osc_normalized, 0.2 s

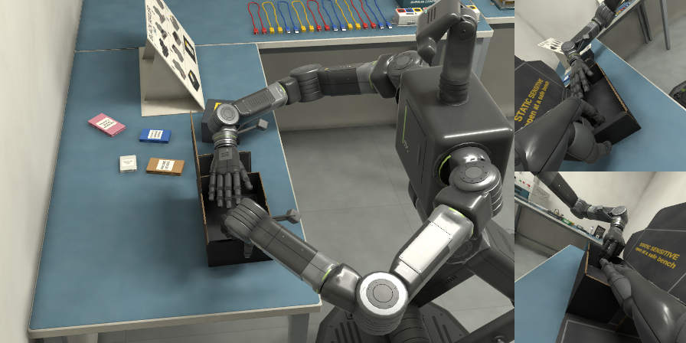R 491 -86 14, -12 45 -89, 17 89 43, 28, tips 55 104 75, 26 141 100, 4 153 102, -17 145 98, -40 124 85. L 494 109 51, -1 -5 -100, -6 100 -5, 20, tips 15 -23 125, 24 -58 127, 7 -59 126, -10 -40 64, -22 -39 60. Base. Camera 616 1183 1175, -10 -76 -64, -99 12 1

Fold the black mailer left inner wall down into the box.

[0.000, 0.000, 0.000, 0.000, 0.000, 0.000, 0.40, 0.000, 0.000, 0.000, 0.000, 0.000, 0.000, 0.000, 0.000, 0.000, 0.000, 0.000, 0.000, 0.000, 0.000, 0.000, -0.004, 0.012, -0.001, 0.052, 0.006, -0.014, 0.97, 0.006, -0.100, -0.023, -0.010, 0.021, -0.015, -0.006, 0.061, -0.016, 0.000, -0.006, -0.015, 0.004, 0.000, -0.013, 0.000, 0.000, 0.000]
